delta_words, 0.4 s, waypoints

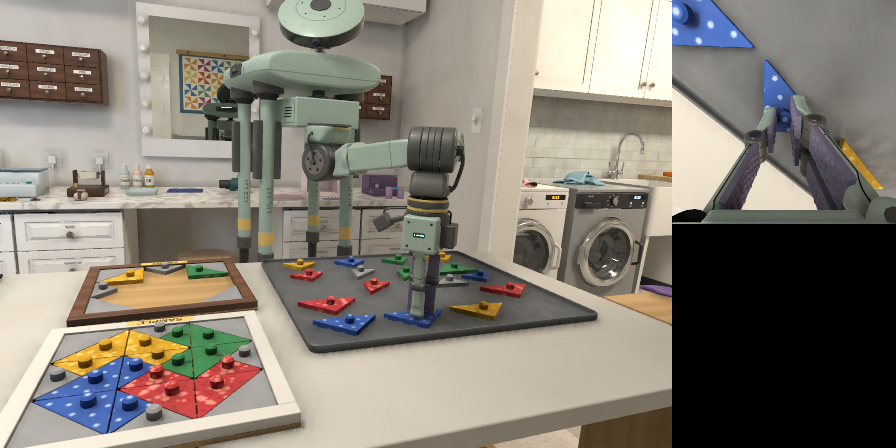R 145 257 679, 0 100 0, 42 0 91, 13. Base. Camera 293, 1 19 98, 100 -4 0

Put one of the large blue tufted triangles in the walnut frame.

R left 12 up 27 away 1 ccw 6 close 13 B500500500
